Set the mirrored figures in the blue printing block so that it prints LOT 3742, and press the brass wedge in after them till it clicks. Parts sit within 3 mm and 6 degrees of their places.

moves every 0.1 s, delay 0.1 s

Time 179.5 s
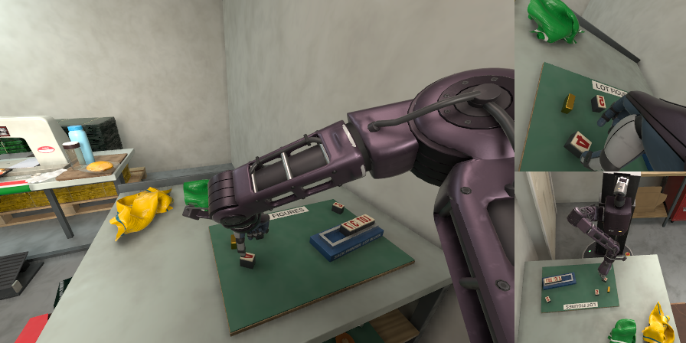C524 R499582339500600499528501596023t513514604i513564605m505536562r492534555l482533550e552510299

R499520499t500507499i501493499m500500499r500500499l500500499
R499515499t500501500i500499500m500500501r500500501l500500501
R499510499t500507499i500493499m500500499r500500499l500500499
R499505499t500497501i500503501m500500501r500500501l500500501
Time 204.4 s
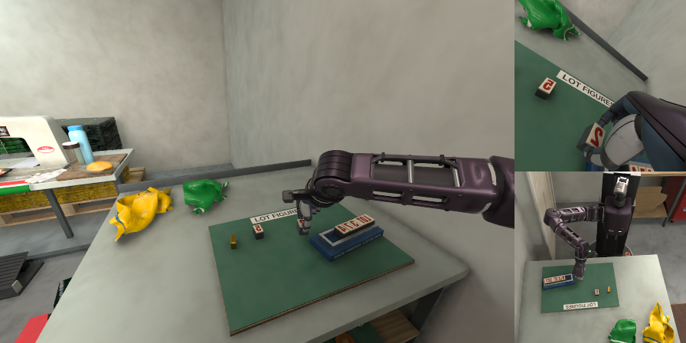C524 R532577352500600500494500600016t513520604i513559605m505537556r492534551l482533546e593530292

R530499501500484500500e523515481
R529500501500483499500
R529500501500484499500m500501499r499501499l500501499
R525500501500486500500
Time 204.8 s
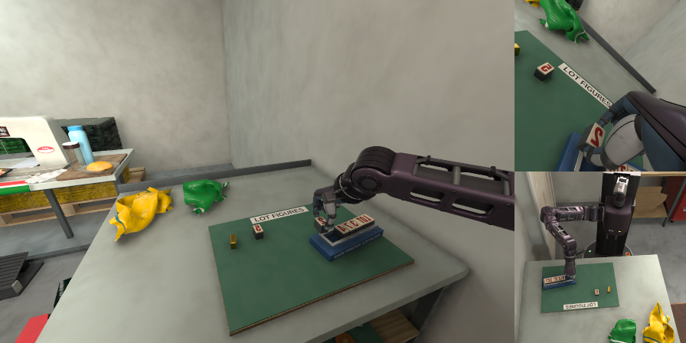C524 R546577353500600500470500595016t513520604i513559605m505537554r492534549l482533544e602537284

R519500501500490500500
R509500500500494500500
Rr500501499l500501499
R499499499
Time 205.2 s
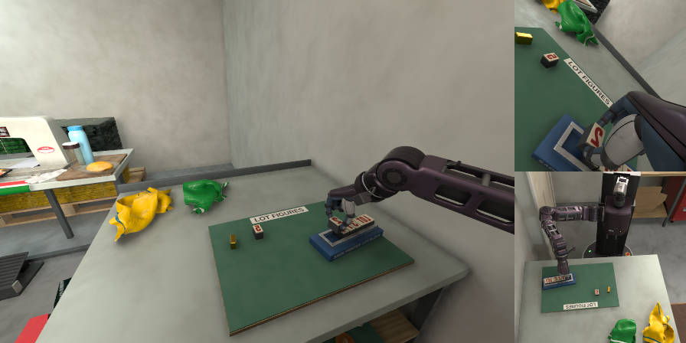C524 R554577353499600500456500590016t513520604i513559605m505538553r491535548l482534543e606541281

R499499500500500499500
hold
hold
R499508499500501500500
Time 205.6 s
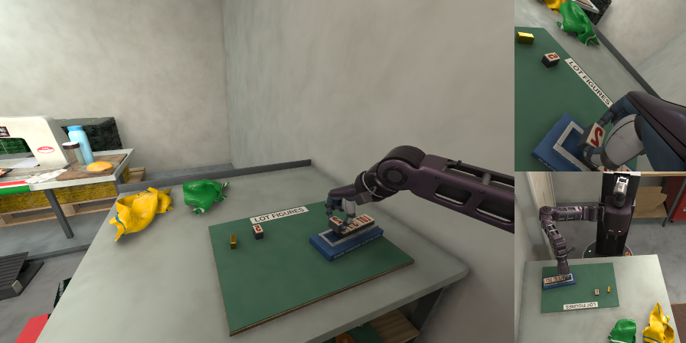C524 R554577353500600500455500589016t513520604i513559605m505538553r491535547l482535543e606541281

R499516499
R500518499500501500500
R501513500
R502509501
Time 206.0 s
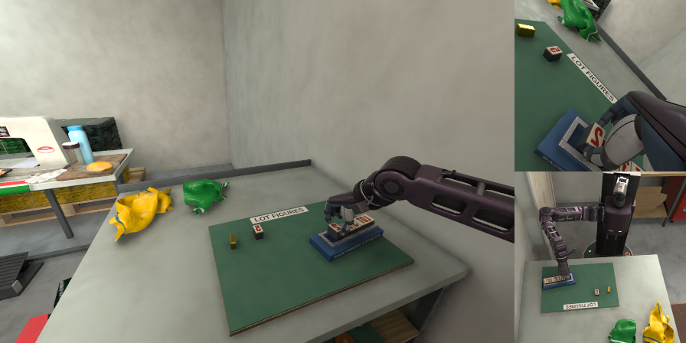C524 R554582353500600500456500590016t513520604i513559605m505538553r491535547l482535543e607543281

R502507501
R501505500
R499503500
hold
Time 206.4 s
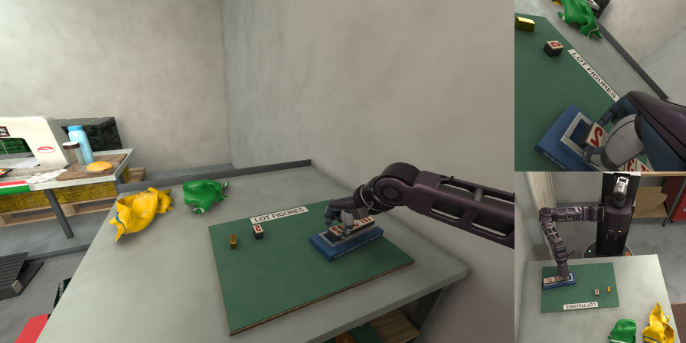C524 R555585354500600500456500590016t513520604i513559605m505538553r491535547l482535543e607544281

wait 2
R500500499t501511497i501489497r500501500
Rt500504499i500496499r500501500
Rt500499500i500501500r500499500
R499499500t500497500i500503500r500499500
Rt500495500i500505500
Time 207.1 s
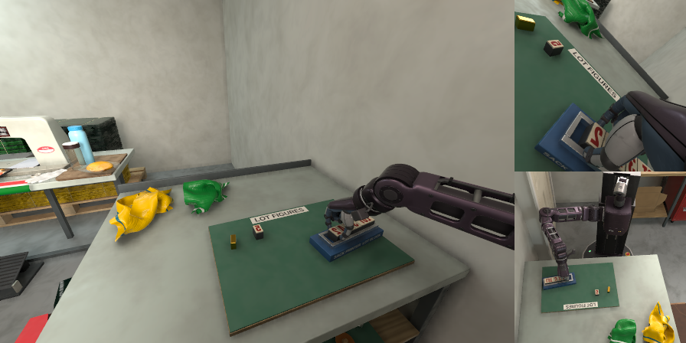C524 R555585354500600500456500590018t513518604i513561605m505538553r492535547l482535542e607545281

R499496499t500493500i500506500m500499504r500499503l501498502
R499488499t500495500i500504500m500500505l500498505
R497480499m500500505r500499506l500499503
R488478500500502500500m500500505l500500502e493485504
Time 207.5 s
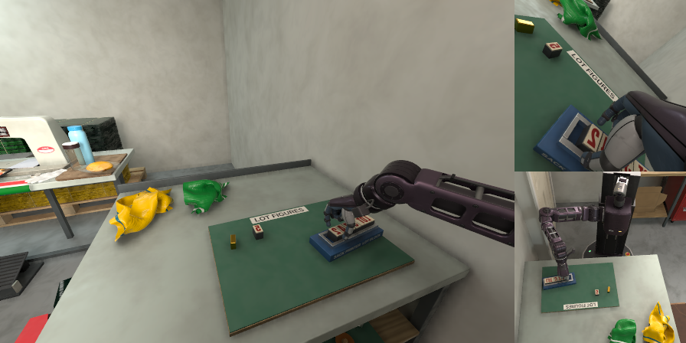C524 R555583354500600500456500590027t513512604i513566605m505537557r492534550l482533546e607544281

R475481500500504500500m500499504l500501503
R461489500500506500500m500499503r500500502
R451497499500507500500r500500502l500500501
R446503499500507500500m500500501l500500501
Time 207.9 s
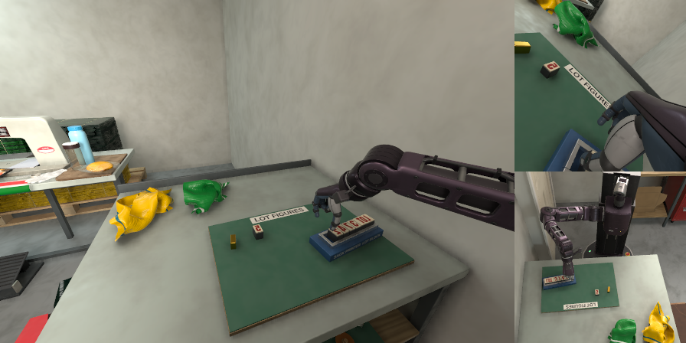C524 R544576354500600500462500592027t513512604i513567605m505536562r492534554l482534549e602537285

R444505500500508500500l501499501e464479526
R444508500500508500500e460480526
R444508499501508500500e456483526
R445506499500508500500e454486525
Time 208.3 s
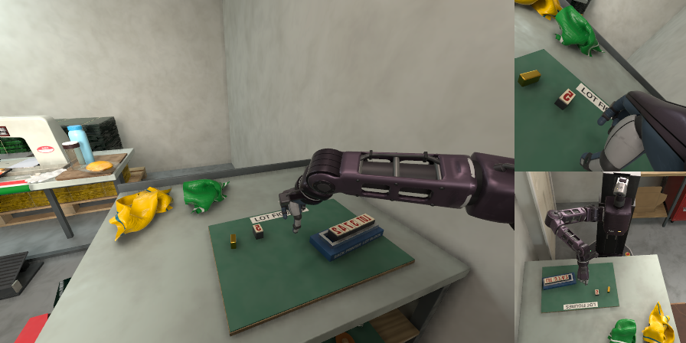C524 R522579354500600500472500596027t513512604i513567605m505537562r492534555l482533550e589529295

R445503499500508500500e451487522
R445500500500508501500e448489519
R446500499501508500500e448491515
R454499499501507500500e455494511
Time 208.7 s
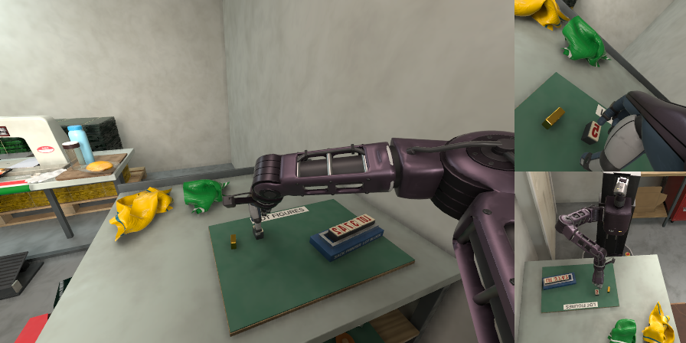C524 R500580354500600500483500598027t513512604i513567605m505537562r492534555l482533550e569524304

R465499499500505500500e466497507
R481500499
hold
hold
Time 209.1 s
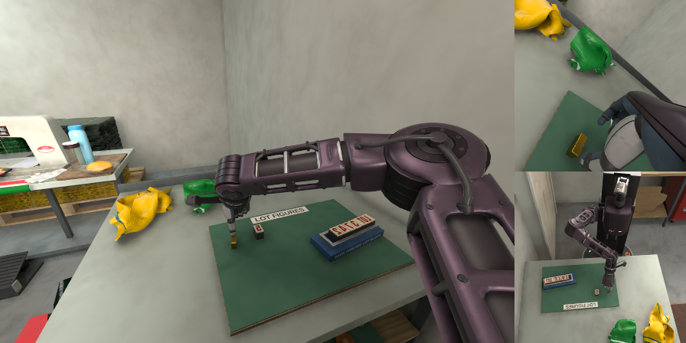C524 R489580354501600499489501599027t513512604i513567605m505537562r492534555l482533550e554522308

hold
R500508499
R500517499501500500500
R500522499
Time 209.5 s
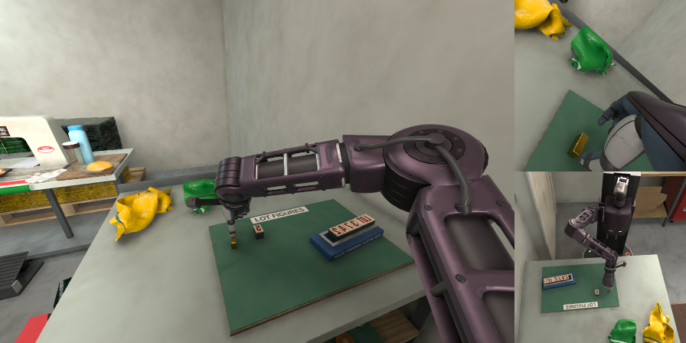C524 R489582354500600500488500599027t513512604i513567605m505537562r492534555l482533550e554523308

R499521499
R499515499
R499510499
hold
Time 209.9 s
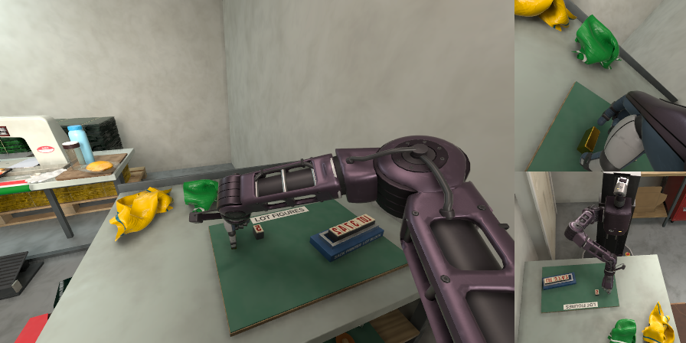C524 R489589354500600500489500599027t513512604i513567605m505537562r492534555l482533550e554527310

R499501499
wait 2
R499500499t500505500i500495500
R499501499
Rt500505500i500495500
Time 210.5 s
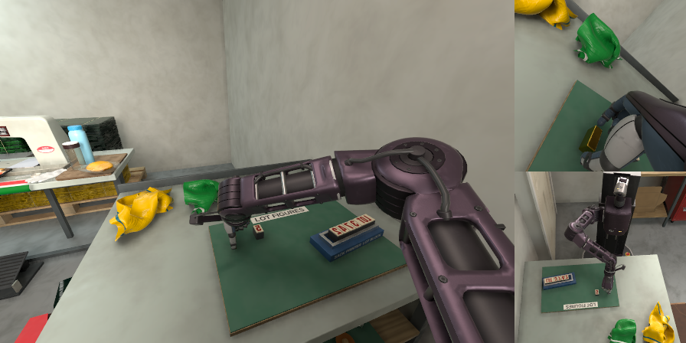C524 R489591354500600500489500599024t513514604i513564605m505537562r492534555l482533550e554527310

R499501499t500504500i500496500
Rt500504500i500496500
R499499499i500496500
R500497499t500502500i500497500
R500495499t501507498i501492498m500500498r500500499l500500499
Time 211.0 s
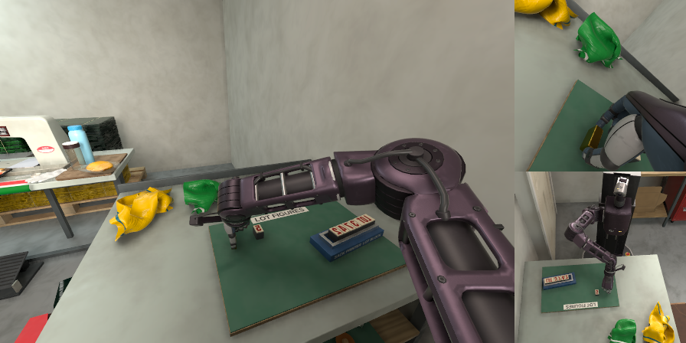C524 R489591354500600500489500599018t513518604i513560605m505537562r492534555l482533550e554528310

R499490499t501513497i501487496m500500497r500500497l500500498
R499484499t501514497i501486496e501491495
R499478499t501515497m500500497l501500498e501489494
R501475499500499500500i502487497r500500498l501500498e504488493
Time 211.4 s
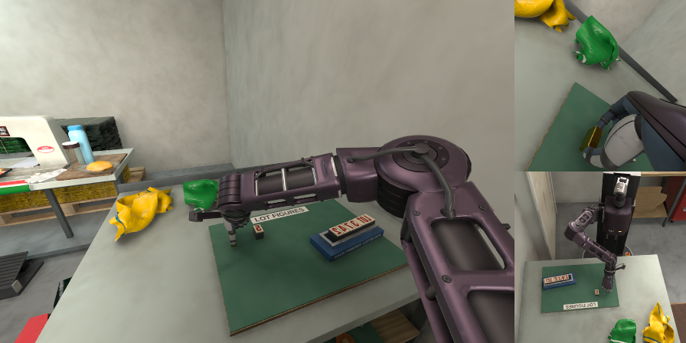C524 R489588354500600500489500599016t513518604i513558605m505537560r492534553l482533548e554526309

R510474499500498500500m500500497r500500498
R522477498500496500500r500500498l500500498
R535486497500494500500
R545494497500493500500i502485496m500500498r500500498l500500498
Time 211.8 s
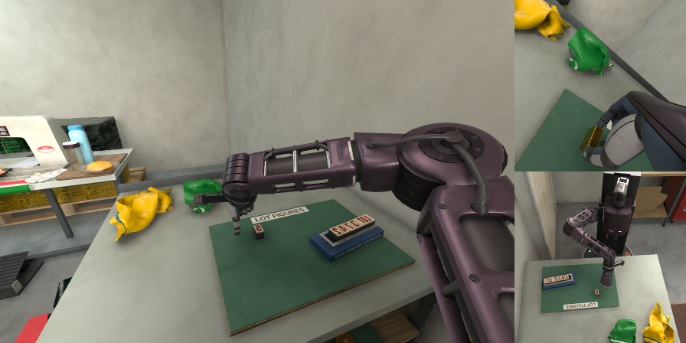C524 R493578354500600500486500599016t513519604i513559605m505537556r492533551l483533546e559522306

R549498497500492500500e550508483
R550499497500492500500e549510480
R549500496500492500500m500501498r500501499l500501499e546513479
R549500497500492500500
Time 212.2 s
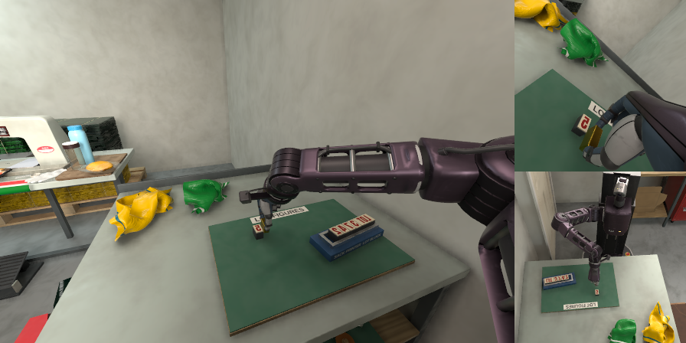C524 R512577353500600500475500597016t513519604i514559605m505537555r492533549l482533544e578525300

R550499497500492499500
R549499497500492499500r499501499l500501499
R549499497500492499500
R548500497500492500500
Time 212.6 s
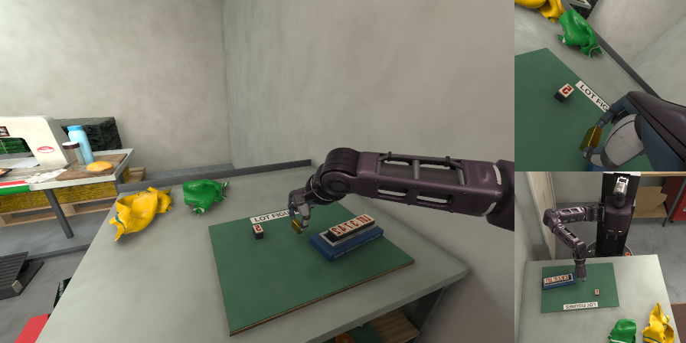C524 R532577352500600501465499594016t513519604i514559605m505538553r492534548l482534543e595533291

R541499497500493500500
R531499498500494500500r500501499e516512483
R516499499
R505499499
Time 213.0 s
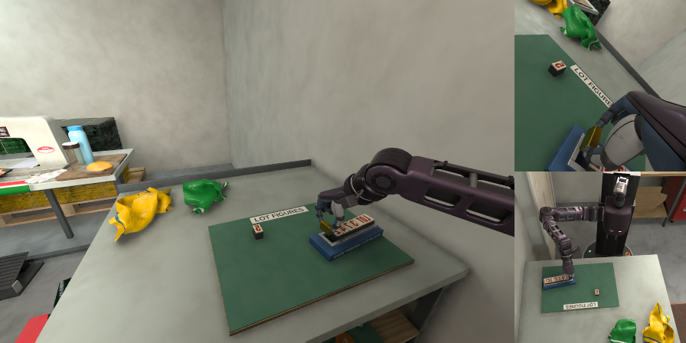C524 R548577351499600501456499590016t513519604i514559605m505538553r491535547l482535543e605540282

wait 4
R499500500
hold
hold
hold
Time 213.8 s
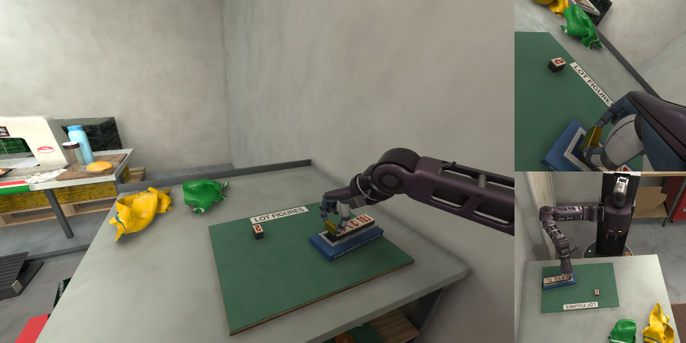C524 R550577351499600500455499589016t513519604i514559605m505538553r491536547l482535542e606540281

R498505500500501499500
R498510500499502499500
R499512500
R501509500
R501508500
